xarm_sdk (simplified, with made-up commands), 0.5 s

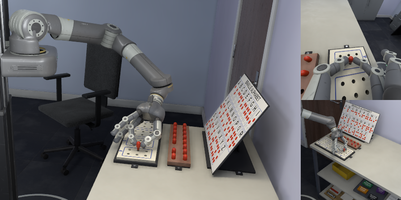R 466 -329 876, -45 -65 -61, -85 52 7, 11, tips 0 -18 176, 30 97 175, 0 16 178, -30 96 175. Camera 199 -1419 1426, 25 91 -32, 97 -24 7
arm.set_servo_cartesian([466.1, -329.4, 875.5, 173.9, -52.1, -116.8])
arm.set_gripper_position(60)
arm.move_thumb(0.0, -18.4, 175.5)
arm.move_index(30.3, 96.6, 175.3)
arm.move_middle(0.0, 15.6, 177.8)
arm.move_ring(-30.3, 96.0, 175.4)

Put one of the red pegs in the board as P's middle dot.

arm.set_servo_cartesian([466.1, -328.5, 873.1, 173.6, -52.5, -116.6])
arm.set_gripper_position(0)
arm.move_thumb(0.0, -15.6, 174.2)
arm.move_index(30.3, 106.6, 170.5)
arm.move_middle(0.0, 10.3, 175.8)
arm.move_ring(-30.3, 105.9, 170.7)
